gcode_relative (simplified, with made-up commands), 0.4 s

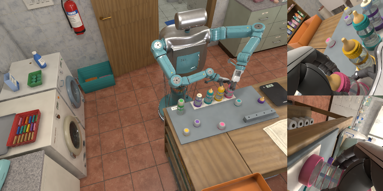R 438 236 933, 87 15 -47, -18 98 -1, 45, tips 15 16 124, 21 77 125, 3 76 125. L 442 233 996, 0 0 -100, -79 61 1, 39, tips 14 -19 124, 21 -72 125, 5 -74 125. Base. Camera 1209 -559 2063, -64 9 -76, 24 97 -9

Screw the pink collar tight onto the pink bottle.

T1 G91 G1 X0.0 Y0.0 Z0.0 A0.0 B0.0 C0.0 S30.7
T2 G91 G1 X0.2 Y0.8 Z-0.1 A-0.2 B-0.1 C-33.6 S23.8
T2 M100 (thumb) 1.2 0.0 -0.1
